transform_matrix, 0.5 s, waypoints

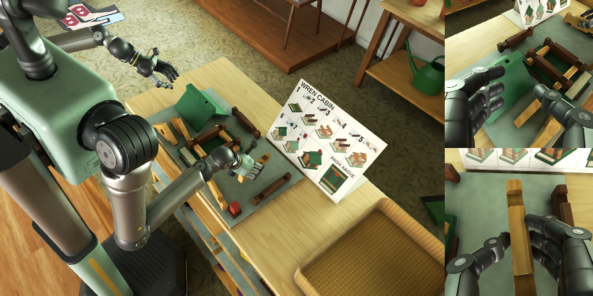R 505 -316 104, 64 -17 -75, -17 -98 8, 16, tips 0 -17 144, 23 16 145, 0 17 146, -23 16 146. L 539 144 241, 42 -69 -59, -85 -52 0, 36, tips 0 28 145, 23 -26 147, 0 -26 147, -23 -26 147. Base. Camera -156 -684 1181, 48 38 -79, 64 -77 2
right matrix: 0.749 -0.165 0.641 0.505 -0.074 -0.983 -0.167 -0.316 0.658 0.078 -0.749 0.104; gripper: 0.016; thumb: 0.000 -0.017 0.144; index: 0.023 0.016 0.145; middle: 0.000 0.017 0.146; ring: -0.023 0.016 0.146
left matrix: 0.306 -0.855 0.419 0.539 -0.499 -0.519 -0.694 0.144 0.811 0.003 -0.585 0.241; gripper: 0.036; thumb: 0.000 0.028 0.145; index: 0.023 -0.026 0.147; middle: 0.000 -0.026 0.147; ring: -0.023 -0.026 0.147
base: 0.000 0.000 0.000

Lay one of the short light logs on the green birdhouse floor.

right matrix: 0.644 0.402 0.651 0.486 0.391 -0.904 0.172 -0.226 0.658 0.144 -0.739 0.127; gripper: 0.002; thumb: 0.000 0.003 0.134; index: 0.023 0.006 0.142; middle: 0.000 0.004 0.141; ring: -0.023 0.006 0.142
left matrix: 0.306 -0.855 0.419 0.539 -0.499 -0.519 -0.694 0.144 0.811 0.004 -0.585 0.241; thumb: 0.000 0.027 0.145; ring: -0.023 -0.025 0.147
